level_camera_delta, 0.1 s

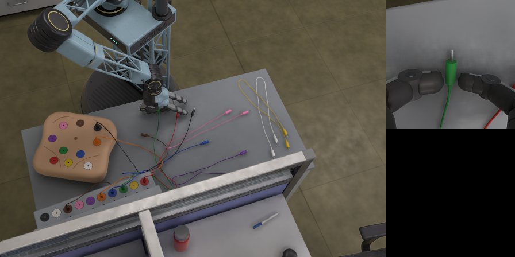R -49 1807 1066, 9 100 1, 99 -9 12, 15, tips 0 -20 157, 30 125 157, 0 19 160, -30 122 160. Base. Camera 1811, 5 88 48, 100 -6 0

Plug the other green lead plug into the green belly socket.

R501502501500500500496t500502501i500499500m500496500r500504496 B500500500
